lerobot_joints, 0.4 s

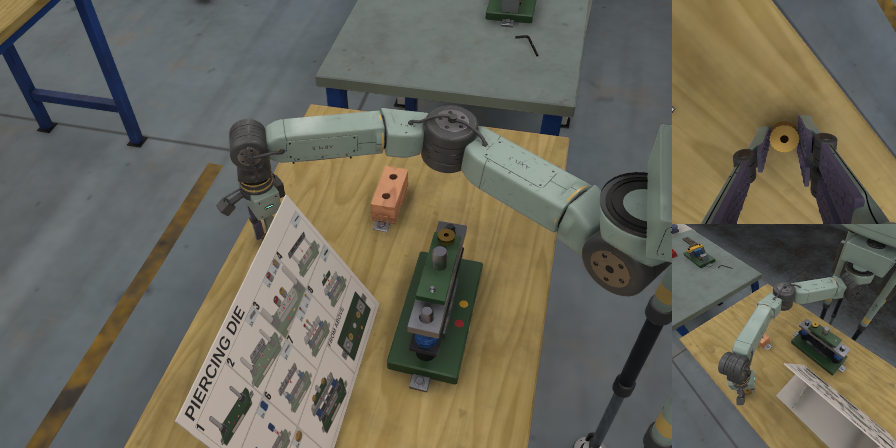R joints 33 96 -88 58 -87 94 -22, 889 -42 29, 1 0 -100, 74 -68 1, 28. Torso joints 591. Base. Camera 392 777 1048, 27 -63 -73, -95 -30 -8
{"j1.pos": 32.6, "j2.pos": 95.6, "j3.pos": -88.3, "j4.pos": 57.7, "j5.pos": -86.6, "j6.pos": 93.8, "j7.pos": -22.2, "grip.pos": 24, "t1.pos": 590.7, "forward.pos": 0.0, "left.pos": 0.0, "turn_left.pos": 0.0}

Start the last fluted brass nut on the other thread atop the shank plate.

{"j1.pos": 36.0, "j2.pos": 101.0, "j3.pos": -84.5, "j4.pos": 59.9, "j5.pos": -83.3, "j6.pos": 99.5, "j7.pos": -41.9, "grip.pos": 0, "t1.pos": 590.7, "forward.pos": -0.2, "left.pos": -0.1, "turn_left.pos": 0.0}
